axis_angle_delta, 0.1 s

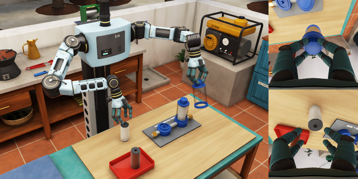R 438 -126 168, 33 10 -94, -29 96 0, 53, tips 18 -35 131, 19 34 131, -19 35 131, -19 -34 131. L 599 252 363, 33 1 -95, 14 99 6, 18, tips 19 17 130, 19 -18 130, -19 -17 130, -19 17 130. Base. Camera 1387 -754 1065, -69 50 -53, 58 81 1

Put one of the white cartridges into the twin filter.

right position: -0.8 0.3 -0.1; rotation: 0.44 0.59 0.68 0.7; gripper: 5.3; thumb: 0.0 0.0 0.0; index: 0.0 0.0 0.0; middle: 0.0 0.0 0.0; ring: 0.0 0.0 0.1
left position: 0.0 0.0 0.0; rotation: -0.29 -0.95 0.14 0.1; gripper: 0.3; thumb: -0.3 -3.1 -1.8; index: 0.5 4.7 -4.1; middle: 0.5 4.6 -3.8; ring: 0.5 -4.7 -4.1
base: 0.0 0.0 0.0
